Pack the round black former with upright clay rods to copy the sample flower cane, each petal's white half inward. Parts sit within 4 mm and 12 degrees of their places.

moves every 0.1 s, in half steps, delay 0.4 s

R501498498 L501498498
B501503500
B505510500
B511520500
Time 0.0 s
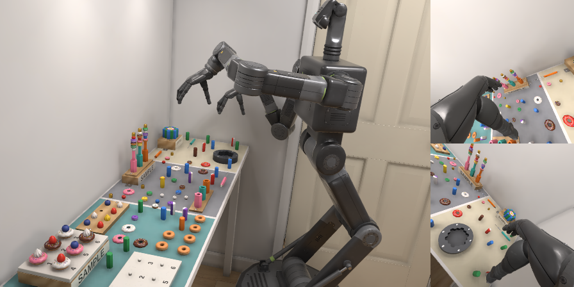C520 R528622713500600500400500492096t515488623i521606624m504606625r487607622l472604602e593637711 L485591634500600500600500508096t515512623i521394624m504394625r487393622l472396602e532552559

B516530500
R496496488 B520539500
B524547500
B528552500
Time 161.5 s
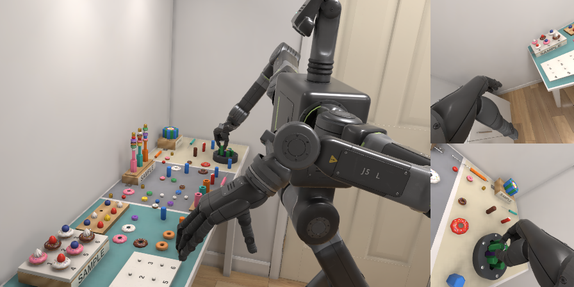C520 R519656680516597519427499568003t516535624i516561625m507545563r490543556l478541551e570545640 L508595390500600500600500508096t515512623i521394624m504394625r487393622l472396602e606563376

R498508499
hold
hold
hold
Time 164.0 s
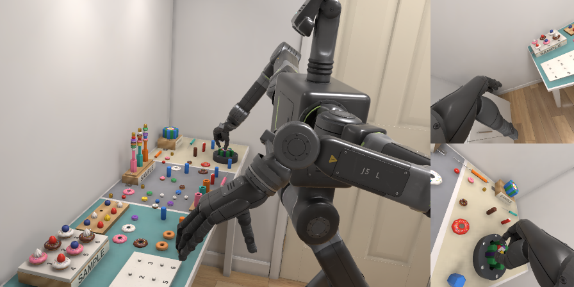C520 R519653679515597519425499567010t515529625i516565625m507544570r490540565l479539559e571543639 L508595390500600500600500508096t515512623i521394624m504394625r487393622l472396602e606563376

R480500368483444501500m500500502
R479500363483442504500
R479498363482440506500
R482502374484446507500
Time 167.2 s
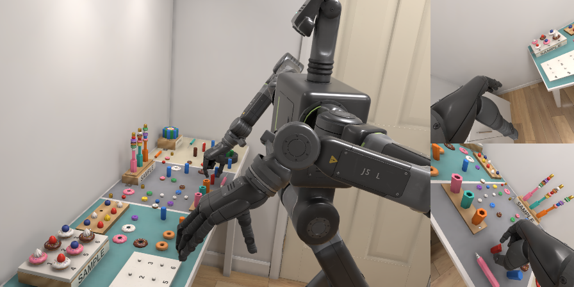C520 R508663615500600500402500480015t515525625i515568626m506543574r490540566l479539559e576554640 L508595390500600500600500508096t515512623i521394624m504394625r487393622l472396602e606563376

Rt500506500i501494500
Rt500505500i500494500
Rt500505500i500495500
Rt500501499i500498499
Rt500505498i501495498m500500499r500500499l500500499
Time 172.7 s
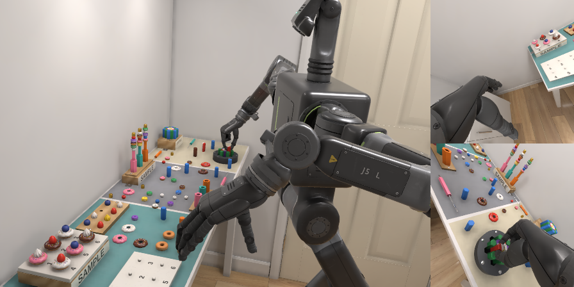C520 R526657683502600500404502471004t515533624i516560625m507545563r490543556l478542551e569556641 L508595390500600500600500508096t515512623i521394624m504394625r487393622l472396602e606562376

Rt500505499i501496499
Rt501500500i500499500
Rt500499500i500501500
Rt500498500i500502500
Rt500498500i500502500
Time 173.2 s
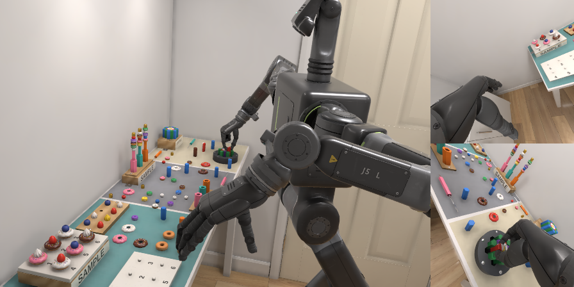C520 R527657683502600501404502472004t515533624i516560625m507545563r490543556l478542551e569556641 L508595390500600500600500508096t515512623i521394624m504394625r487393622l472396602e606562376

Ri500502500
Rt500498500m500499503r500499502l500499502
Rm500499505r500500503l500498503
Ri500501500m500499504r500499503l500499503
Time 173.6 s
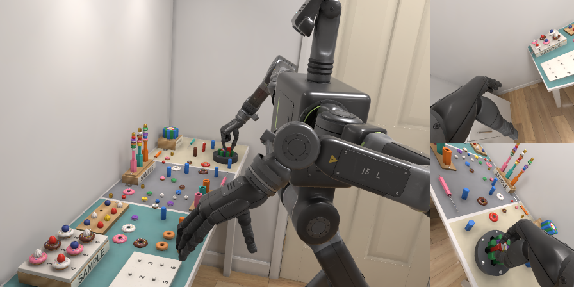C520 R527657683502600501404502472007t515531624i516562625m507545563r490543556l478542551e569556641 L508595390500600500600500508096t515512623i521394624m504394625r487393622l472396602e606562376

Ri499501500l500500503
Rm500500502r500500502e483492501
Rr500500502
Rm500500502r500500503l501500502e477494502
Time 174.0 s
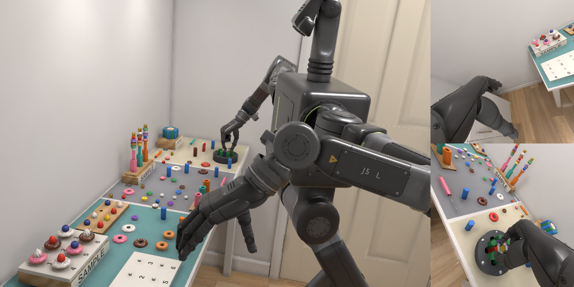C520 R527657683502600501404502472010t515529624i516563625m507544566r490542558l478540553e569556641 L508595390500600500600500508096t515512623i521394624m504394625r487393622l472396602e606562376

Rm499500502e476492501
Rm499500502r500500502
Ri500501500m500500502r500500502l500500501e478494501
Rm500500502
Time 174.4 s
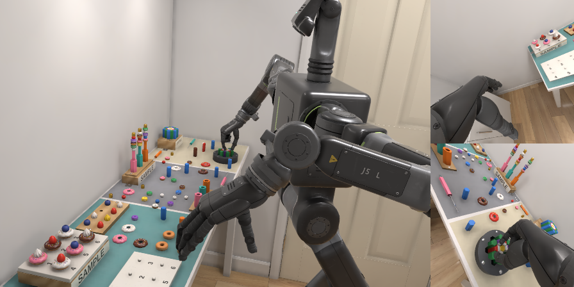C520 R527657683502600501404502472010t515529624i515564625m507543568r490542561l478541556e567555642 L508595390500600500600500508096t515512623i521394624m504394625r487393622l472396602e606562376

Rm500500502r500500502l500499501e481496500
Rm500500502r500499501
Rm500500502r500499501e478498501
Rr500499501l501500501
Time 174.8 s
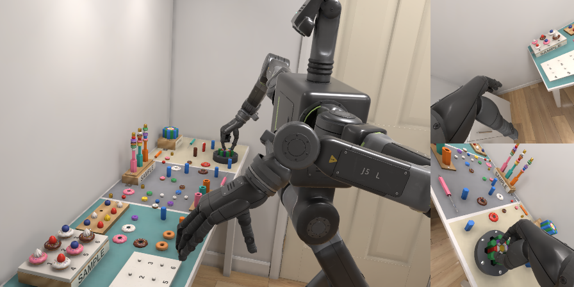C520 R527657683502600501404502472010t515529624i515565625m506543571r490541564l478541557e563554642 L508595390500600500600500508096t515512623i521394624m504394625r487393622l472396602e606563375

Rm500501502l501500501e483500501
R498498499500500500500
Rl500499501e484500499
Re479500499
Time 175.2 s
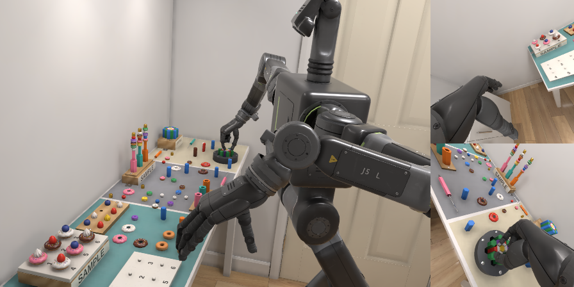C520 R527657683502600500404502471010t515529624i515566625m506543573r490541565l478540558e559553642 L508595390500600500600500508096t515512623i521394624m504394625r487393622l472396602e606563375

hold
Re486502501
Re482500498
hold
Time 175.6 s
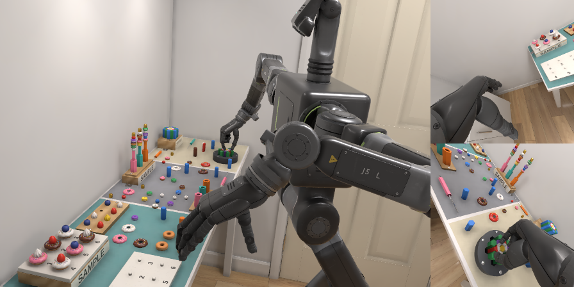C520 R527657683502600500404502471011t515529624i515566625m507544574r490540566l479539560e556553641 L508595390500600500600500508096t515512623i521394624m504394625r487393622l472396602e606563376

Re482502498
R498496499
R498488499
R497474498
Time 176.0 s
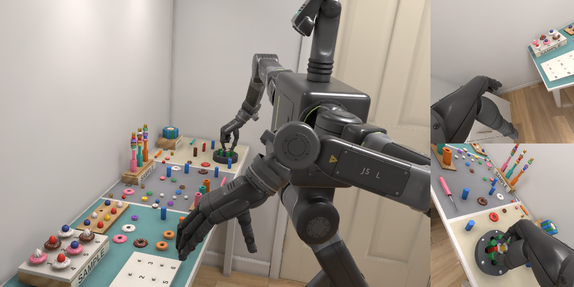C520 R527657683502600500404502471011t515529624i515566625m507544574r490540566l478539560e552553641 L508595390500600500600500508096t515512623i521394624m504394625r487393622l472396602e606562376

R498458499e481468493
R496446500e480460490
R476450504503500502500e485464491
R452462510509502505500
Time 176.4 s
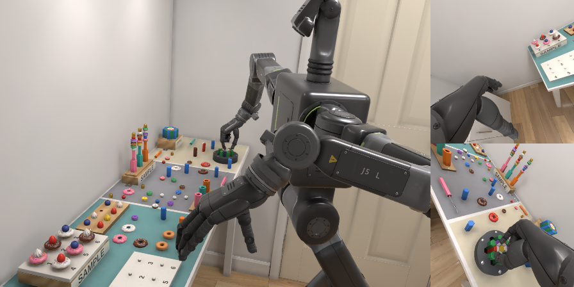C520 R526655683502600500404502471011t515529624i515566625m507544574r490540566l478539560e550552641 L508595390500600500600500508096t515512623i521394624m504394625r487393622l472396602e606563376

R415472520516504512500
R374474528522508518500
R339468528526514523500
R321460524527518528500
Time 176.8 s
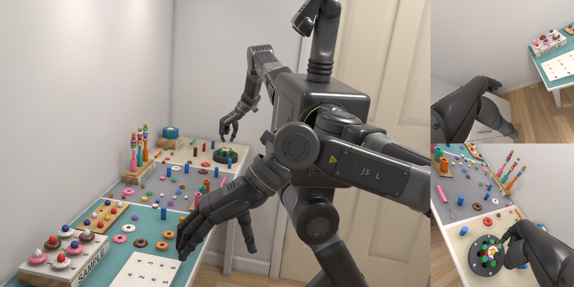C520 R523646684501600502404502472011t515529624i515566625m507544574r490540566l478539560e546545639 L508595390500600500600500508096t515512623i521394624m504394625r487393622l472396602e606563376

R322456515525522532500e494510501
R335458509521526531500
R351460502514532530500
R374464502508534529500
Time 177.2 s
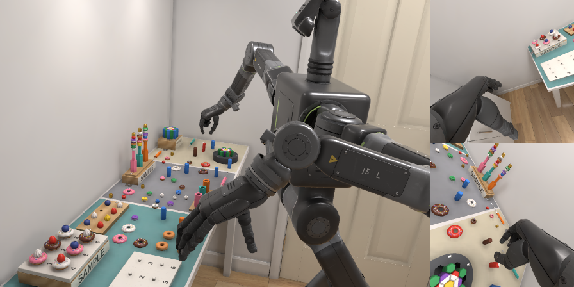C520 R495640690488598518403492478011t515529624i515566625m507544574r490540566l478539560e545542638 L508595390500600500600500508096t515512623i521394624m504394625r487393622l472396602e606563376

R403470501501534524500
R428476507501536522500
R444482508496540518500e536636506
R459490510488544519500
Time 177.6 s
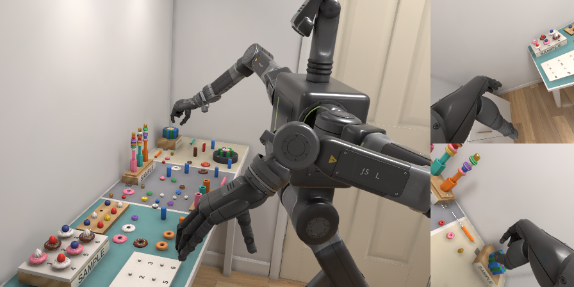C520 R458630693472589535404471499011t515529624i515566625m507544574r490540566l478539560e545550640 L507595390500600500600500508096t515512623i521394624m504394625r487393622l472396602e606563376

R481500516485550517500
R501506524483554513500
R525514527480558509500
R549524530475560506500
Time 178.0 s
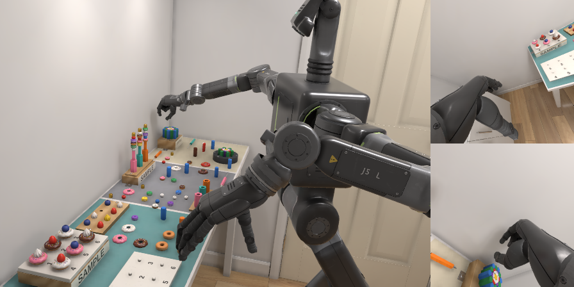C520 R447626694471587540411460523011t515529624i515566625m507544574r490540566l478539560e550566641 L508595390500600500600500508096t515512623i521394624m504394625r487393622l472396602e606563376

R574534532472562504500
R595540533469562500500
R614546528467562496500
R632548525464564494500
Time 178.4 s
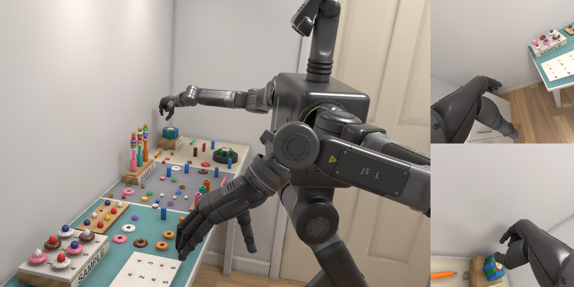C520 R452630700481591536435461565011t515529624i515566625m507544574r490540566l478539560e549591636 L507595390500600500600500508096t515512623i521394624m504394625r487393622l472396602e606563376

R633544516464558494500
R621536509468550494500e539502501
R594524504478536494500
R563512501485524493500
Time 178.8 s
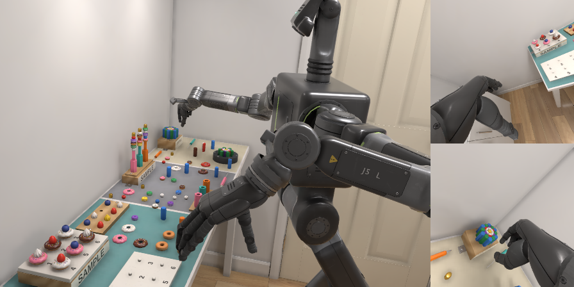C520 R476639706494598518472481594011t515529624i515566625m507544574r490540566l478539560e555594635 L508595390500600500600500508096t515512623i521394624m504394625r487393622l472396602e607563376

R532510498490512496500
R511512497
R501522498
R498530499501500498500
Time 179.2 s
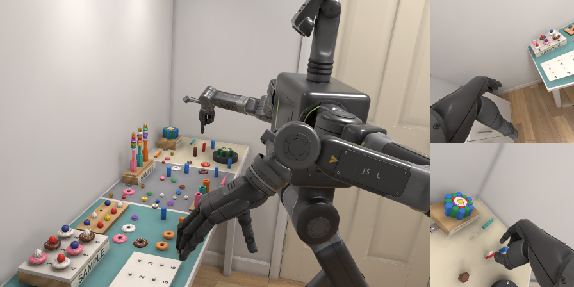C520 R495645707499600503498497600011t515529624i515566625m507544574r490540566l478539560e560595635 L508595390500600500600500508096t515512623i521394624m504394625r487393622l472396602e606563376

R498530499
R497522498
R497512498
hold
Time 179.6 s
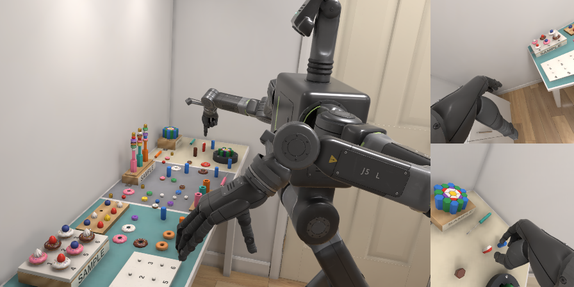C520 R498649707500600499502501600011t515529624i515566625m507544574r490540566l478539560e561596634 L507595390500600500600500508096t515512623i521394624m504394625r487393622l472396602e606563376

R498500499
hold
Rt500499500i500501500
R497498501t500497500i500502500
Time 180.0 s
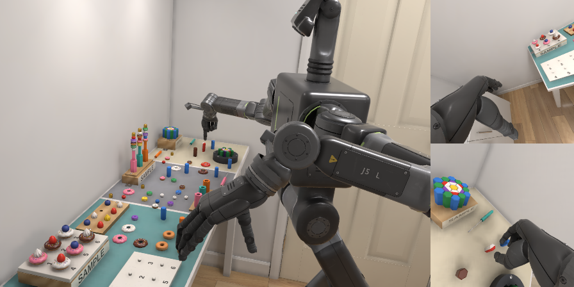C520 R498653707500600500502500600011t515529624i515566625m507544574r490540566l478539560e560598633 L508595390500600500600500508096t515512623i521394624m504394625r487393622l472396602e606563376

R496498502500502500500i500502500
R492504505
R492514505500502500500
R492526505
R496538502
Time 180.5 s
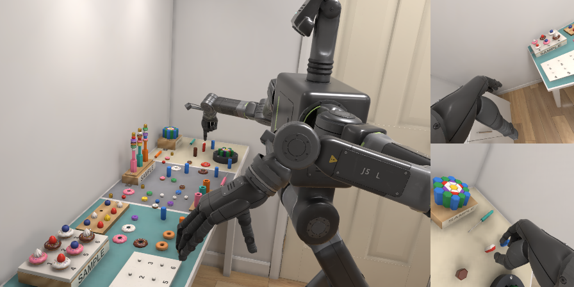C520 R498653707500600500502500600013t515527624i515567625m507544574r490540566l478539560e560598633 L508595390500600500600500508096t515512623i521394624m504394625r487393622l472396602e606563376

R498538499
R498528499
R498514499
hold
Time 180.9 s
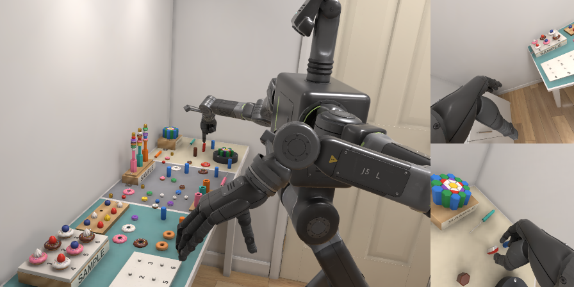C520 R497657708500600499503501600015t515526624i515568625m507544574r490540566l478539560e557599633 L508595390500600500600500508096t515512623i521394624m504394625r487393622l472396602e606563376

hold
hold
Rt500504500i500498500
Rt500506500i500496500
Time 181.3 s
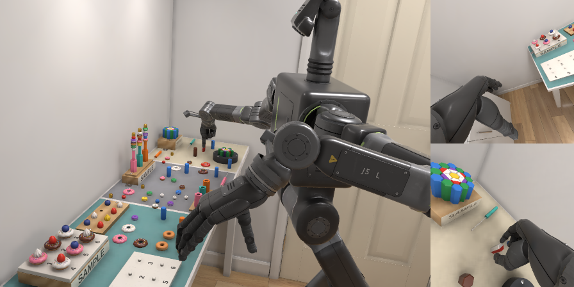C520 R497663708500600499503501600015t515526624i515568625m507544574r490540566l478539560e555601631 L508595390500600500600500508096t515512623i521394624m504394625r487393622l472396602e606563376

hold
Rt500505500i500496500
Rt500504500i500496500
Rt500504500i500496500
Rt500500499
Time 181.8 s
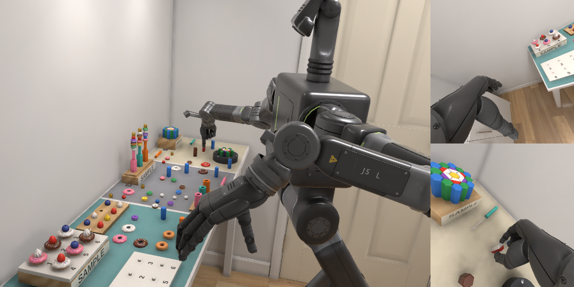C520 R497663708500600500503500600009t515530624i515565625m507544574r490540566l478539560e555601631 L508595390500600500600500508096t515512623i521394624m504394625r487393622l472396602e606563376

Rt500504499i500496499m500500499l500500499
Rt500509497i501492497m500500497r500500497l501500497
Rt501510497
Rm500500497r500500497l501501497
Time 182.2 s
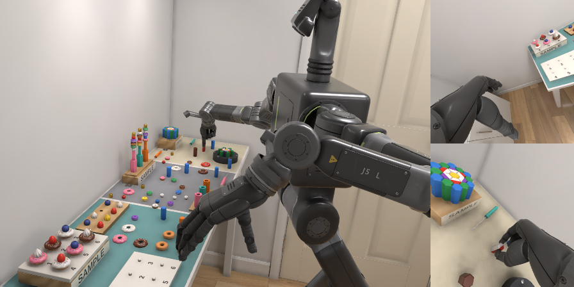C520 R497663708500600500503500600005t515533625i515562626m507544574r490540566l478539560e555601631 L508595390500600500600500508096t515512623i521394624m504394625r487393622l472396602e606563376

R498494499i501492498m500500497r500500497l501501497
R498490499t501508498m500500497r500500497
R498488499m500500497r500500497l500500498
R498484499m500500497r500500497l500500498
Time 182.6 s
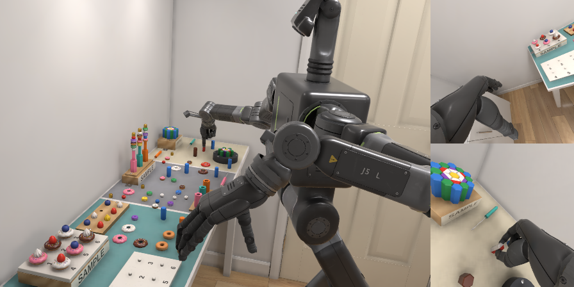C520 R497663708500600500503500600003t515534624i515561625m507544572r490540563l479539557e555601631 L508595390500600500600500508096t515512623i521394624m504394625r487393622l472396602e606563376

R498474499
R498462499m500500497r500501498l500501498
R499448497500498500500
R502440497500492500500m500500497r500501498
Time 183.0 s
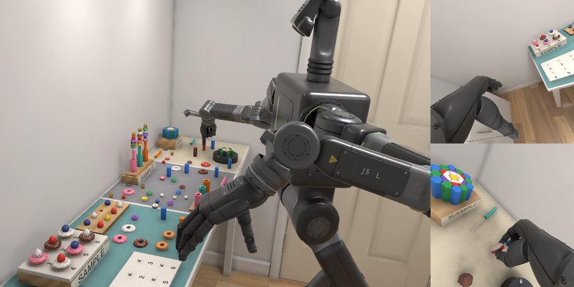C520 R497661708500600500503500600003t515534624i515561625m507544568r490540560l479540554e555601632 L508595390500600500600500508096t515512623i521394624m504394625r487393622l472396602e606563376

R510436492500478500500
R517440484500462500500m500501498r499501499l500501499
R525458478500446500500e573496496
R534478476500432500500
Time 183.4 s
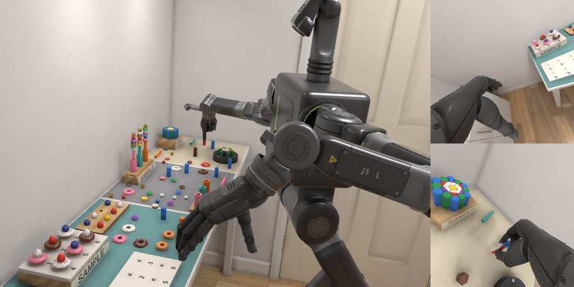C520 R497653708500600500502500600003t515534624i515561625m507544565r490541558l479541552e558599633 L508595390500600500600500508096t515512623i521394624m504394625r487393622l472396602e606563376

R538492476500424500500r500502499
R539498475501420498500
R538498472501416498500
R538498472500416500500
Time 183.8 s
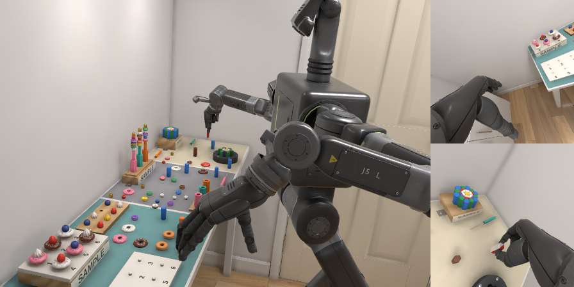C520 R502643705500600500471500596004t515534624i515561625m507545563r490542556l478542551e570596634 L508595390500600500600500508096t515512623i521394624m504394625r487393622l472396602e606562376

R540500473500416500500
R538500472500418500500
R538500472500418500500
R536500473500420500500
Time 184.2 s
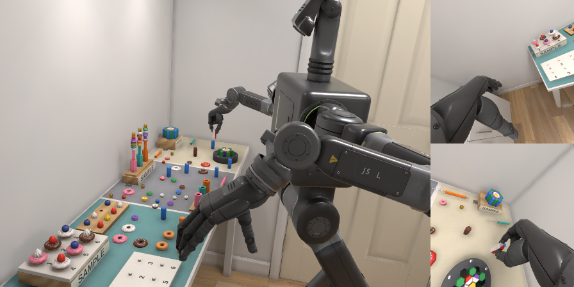C520 R510642699501600500423500564004t515534624i515561625m507545563r490543556l478542551e582597630 L508595390500600500600500508096t515512623i521394624m504394625r487393622l472396602e606562376

R531510477500428500500
R523520481500442500500
R517524487498460499500
R510518492499476497500
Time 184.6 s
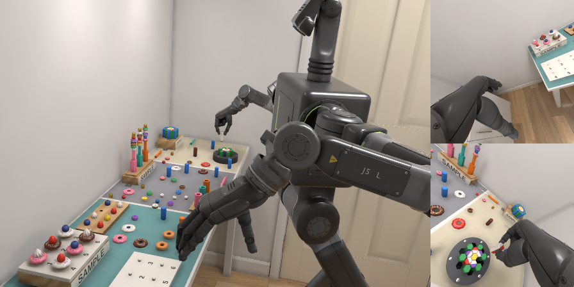C520 R519642694500600500400500510004t515534624i515561625m507545563r490543556l478542551e585597630 L508595390500600500600500508096t515512623i521394624m504394625r487393622l472396602e606562376

R505510496501488498500
R500502496
hold
hold
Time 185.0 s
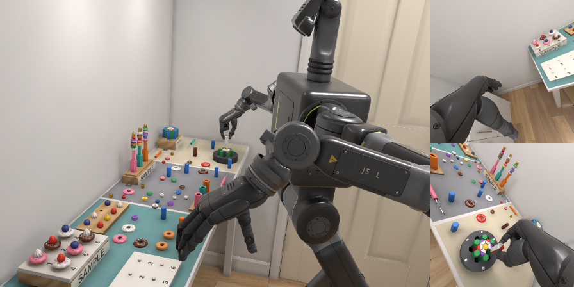C520 R524647691500600500404500473004t515534624i515561625m507545563r490543556l478542551e580595632 L508595390500600500600500508096t515512623i521394624m504394625r487393622l472396602e606562375

R498504499497506501500
R500512500496508502500
R500516500496506502500
R498516499
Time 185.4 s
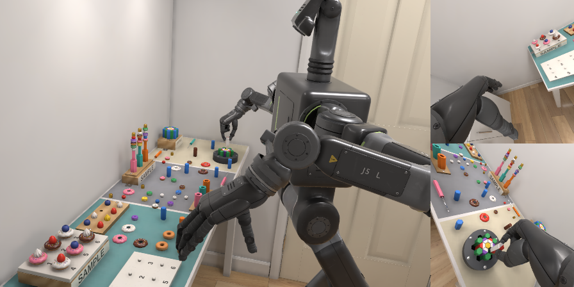C520 R525647690500600500405500470004t515534624i515561625m507545563r490543556l478542551e579595632 L508595390500600500600500508096t515512623i521394624m504394625r487393622l472396602e606562376

R498516499
R499516497
R499516497
R499516497
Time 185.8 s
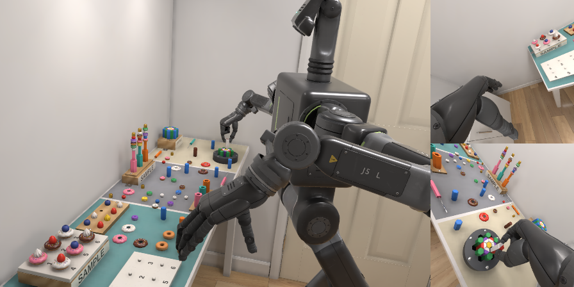C520 R525651690499600498404498474004t515534624i515561625m507545563r490543556l478542551e578596632 L508595390500600500600500508096t515512623i521394624m504394625r487393622l472396602e606562376

R498516499
R498514499
hold
R498500499
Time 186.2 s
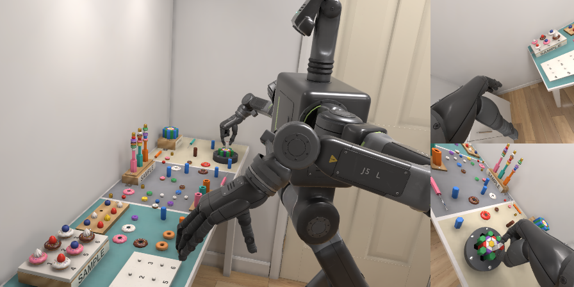C520 R525654690499600498404498474004t515534624i515561625m507545563r490543556l478542551e578597632 L508595390500600500600500508096t515512623i521394624m504394625r487393622l472396602e606562376

hold
hold
Rt501506498i501494498
Rt500502499i500498499
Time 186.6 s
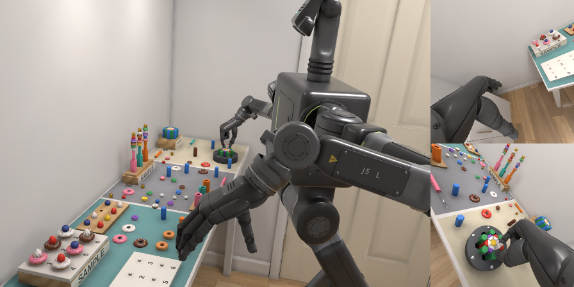C520 R525657690499600498404498474004t515534624i515561625m507545563r490543556l478542551e576598631 L508595390500600500600500508096t515512623i521394624m504394625r487393622l472396602e606562376

Rt500499500i500501500
Rt500499500i500501500
Rt500498500i500502500
Rt500498500i500502500
Rt500497500i500503500
Rt500497500i500501500m500498503r500498504l500499503
Rm500499503
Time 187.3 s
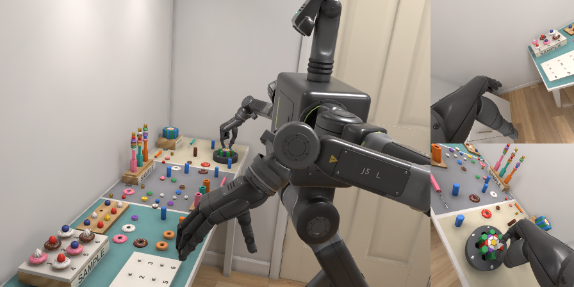C520 R525657690499600498404498474006t515533624i515563625m507545563r490543556l478542551e576598631 L508595390500600500600500508096t515512623i521394624m504394625r487393622l472396602e606562376

R497486498m499500506r500498507l501498506
R497474498m499500504r500500504
R498464499500502500500m500500503r500500504l500500503
R499462502501506498500m500498504r500500502l500500502
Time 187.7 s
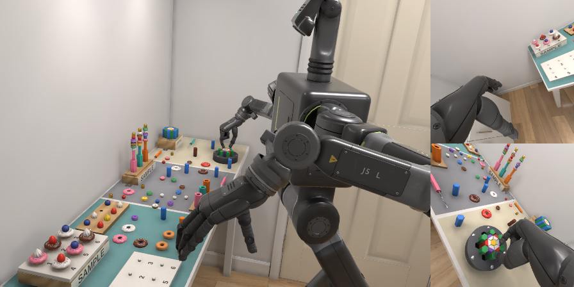C520 R525657690499600498404498474010t515530624i515565625m507545563r490543557l478541552e576598631 L508595390500600500600500508096t515512623i521394624m504394625r487393622l472396602e606562376

R494472510501518498500m500499504r500500502
R487488518500532500500
R482498529500548500500m500500502r500499501l501500501e515504495
R476498539501562498500m500501502r500499501
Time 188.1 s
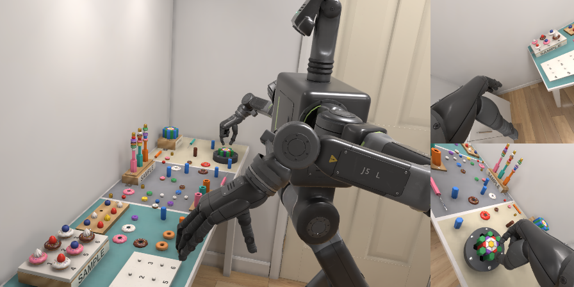C520 R525651690499600498403498475010t515529624i515565625m506544569r490541564l478540557e579597632 L508595390500600500600500508096t515512623i521394624m504394625r487393622l472396602e606562376

R474498545501572498500
R473498547501578498500
R472498549501580498500
R470498549501580498500
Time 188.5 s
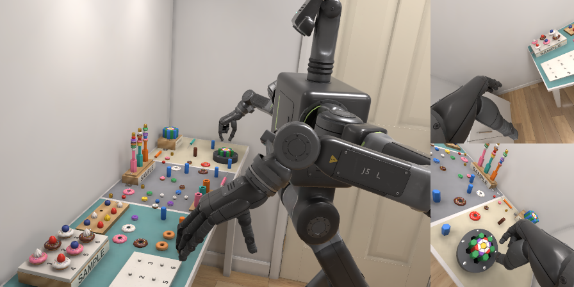C520 R523649694499600498400499496010t515529624i515565625m506542573r490541565l479539559e581597631 L508595390500600500600500508096t515512623i521394624m504394625r487393622l472396602e606562376

R470498549503580499500
R471498548503578499500
R475504541503568499500
R479512534501556498500
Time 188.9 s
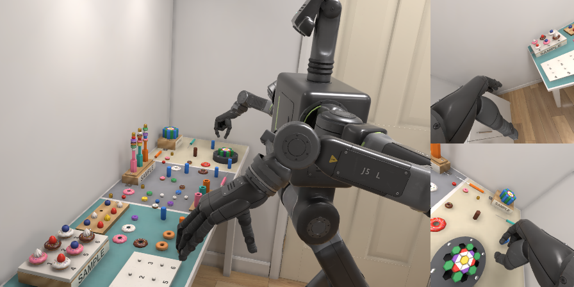C520 R518649704500600498413501548010t515529624i515565625m506543574r490540566l479539559e581597631 L508595390500600500600500508096t515512623i521394624m504394625r487393622l472396602e606562375

R485516524501540498500
R491514515503524499500
R496510507502512501500
hold
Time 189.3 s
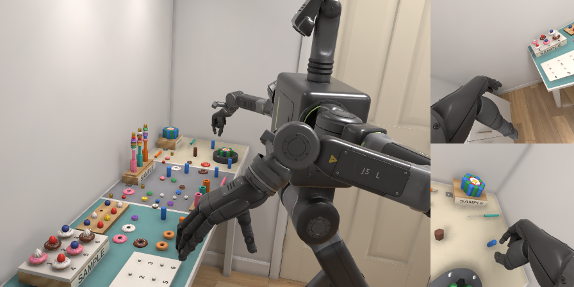C520 R512650714500600499450501587010t515529624i516565625m506543574r490540566l479539559e574594634 L507595390500600500600500508096t515512623i521394624m504394625r487393622l472396602e606562375

hold
hold
R496498500t500497500i499503500
R493500500501502498500
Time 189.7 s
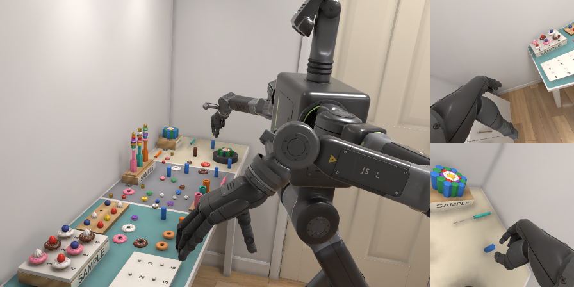C520 R510653718500600500469500595010t515529624i516565625m506543574r490540566l479539559e567594635 L507595390500600500600500508096t515512623i521394624m504394625r487393622l472396602e606562376

R489508503
R489518503i500501500
R493532500
R497540498
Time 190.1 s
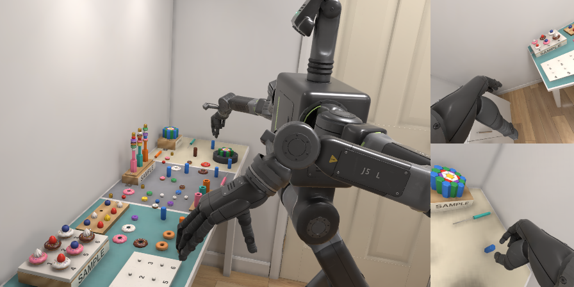C520 R510653718500600500470500595012t515528624i515566625m506543574r490540566l479539559e567594635 L508595390500600500600500508096t515512623i521394624m504394625r487393622l472396602e606562376

R499534497
R498522499
R498508499500500500500
hold
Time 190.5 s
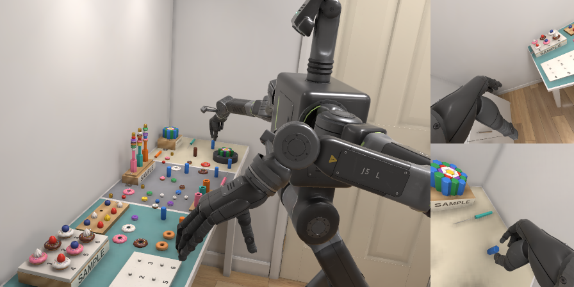C520 R509660719500600500470500595014t515526624i515567625m506544574r490540566l479539559e562596634 L507595390500600500600500508096t515512623i521394624m504394625r487393622l472396602e606562376

hold
Rt500504500i500495500
hold
Rt500504500i500495500
